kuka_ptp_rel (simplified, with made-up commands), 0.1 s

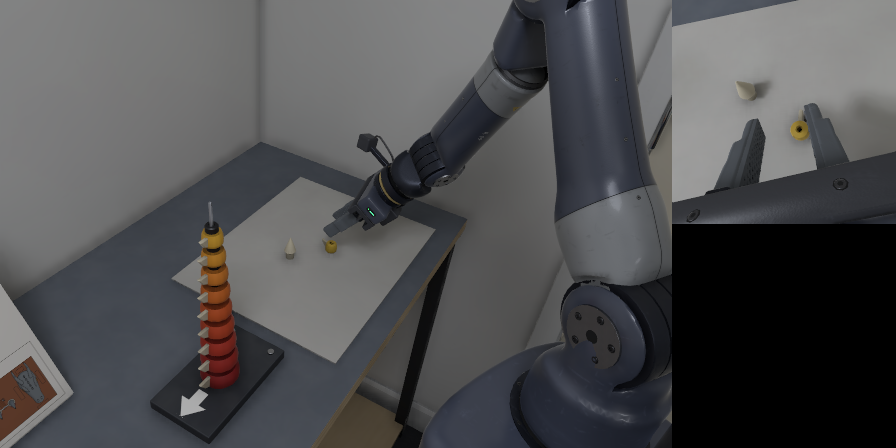R joints 11 43 106 91 29 52, 546 14 72, 54 38 -75, 57 -82 -1, 37. Torso joints 466. Base. Camera -69 516 661, 62 -51 -60, -58 -81 8

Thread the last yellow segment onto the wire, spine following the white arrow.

PTP_REL {A1 0.36, A2 0.39, A3 -0.38, A4 -0.37, A5 0.23, A6 0.20}
